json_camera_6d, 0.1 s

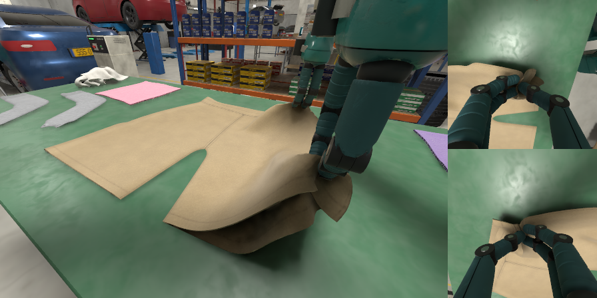R 194 -122 439, -4 81 59, -22 57 -79, 0, tips 0 -3 143, 12 9 145, -12 7 146. L 98 16 161, 0 83 56, -49 49 -72, 0, tips 0 2 142, 12 -12 146, -12 -14 145. Base. Head 0 34. Camera 1050, 0 -83 -56
{"right": {"position": [0.194, -0.122, 0.439], "rotation": [0.975, 0.164, -0.153, -0.220, 0.566, -0.794], "gripper": 0.000, "thumb": [0.000, -0.003, 0.143], "index": [0.012, 0.009, 0.145], "middle": [-0.012, 0.007, 0.146]}, "left": {"position": [0.098, 0.016, 0.161], "rotation": [0.872, 0.272, -0.407, -0.490, 0.492, -0.720], "gripper": 0.000, "thumb": [0.000, 0.002, 0.142], "index": [0.012, -0.012, 0.146], "middle": [-0.012, -0.014, 0.145]}, "base": [0.000, 0.000, 0.000], "head": [0.000, 0.600]}

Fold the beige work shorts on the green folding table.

{"right": {"position": [0.191, -0.129, 0.435], "rotation": [0.971, 0.172, -0.169, -0.237, 0.557, -0.796], "gripper": 0.000, "thumb": [0.000, 0.013, 0.133], "index": [0.012, -0.002, 0.139], "middle": [-0.012, -0.011, 0.138]}, "left": {"position": [0.089, -0.002, 0.156], "rotation": [0.872, 0.273, -0.407, -0.490, 0.490, -0.721], "gripper": 0.000, "thumb": [0.000, -0.012, 0.133], "index": [0.012, 0.005, 0.139], "middle": [-0.012, -0.001, 0.140]}, "base": [0.000, 0.000, 0.000], "head": [0.002, 0.600]}
